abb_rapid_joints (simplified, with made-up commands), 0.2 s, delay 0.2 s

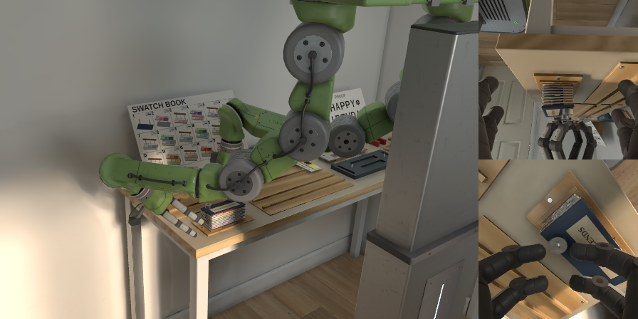R joints -43 14 27 61 139 120 41, 445 148 62, 5 6 -100, -78 63 0, 22, tips 18 -19 131, 18 19 131, -18 19 130, -18 -18 130. L joints 42 1 34 56 144 163 -104, 409 311 60, 2 -71 -70, 100 3 0, 126, tips 18 72 147, 18 -72 147, -18 -71 147, -18 71 147. Torso joints 773. Base. Camera -591 863 711, 74 -55 -39, -58 -82 4
T_ROB_R: MoveAbsJ [-43.2,13.6,27.1,61.0,139.5,120.1,41.4], v10, fine, tool0;
T_ROB_R: g_MoveTo 21.9;
T_ROB_R: Set_thumb [18.0,-18.9,131.1];
T_ROB_R: Set_index [18.4,19.0,130.5];
T_ROB_R: Set_middle [-18.4,18.7,130.4];
T_ROB_R: Set_ring [-18.4,-18.5,130.4];
T_ROB_L: MoveAbsJ [42.1,0.8,34.2,55.6,144.3,163.2,-103.9], v10, fine, tool0;
T_ROB_L: g_MoveTo 126.1;
T_ROB_L: Set_thumb [18.4,71.7,146.6];
T_ROB_L: Set_index [18.4,-71.8,146.8];
T_ROB_L: Set_middle [-18.4,-71.1,146.7];
T_ROB_L: Set_ring [-18.4,71.3,146.9];
Set_torso [773.1];
Set_base [0.0,0.0,0.0];

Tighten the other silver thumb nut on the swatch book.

T_ROB_R: MoveAbsJ [-43.3,13.8,27.0,59.3,141.0,118.6,29.9], v40, fine, tool0;
T_ROB_R: g_MoveTo 22.1;
T_ROB_R: Set_index [18.4,19.2,130.7];
T_ROB_R: Set_middle [-18.4,19.3,130.0];
T_ROB_R: Set_ring [-18.4,-18.3,130.7];
T_ROB_L: MoveAbsJ [42.1,0.7,34.3,55.7,144.3,163.2,-103.8], v10, fine, tool0;
T_ROB_L: Set_thumb [18.4,71.7,146.7];
T_ROB_L: Set_index [18.4,-71.7,146.9];
T_ROB_L: Set_middle [-18.4,-70.8,146.8];
T_ROB_L: Set_ring [-18.4,71.2,147.0];
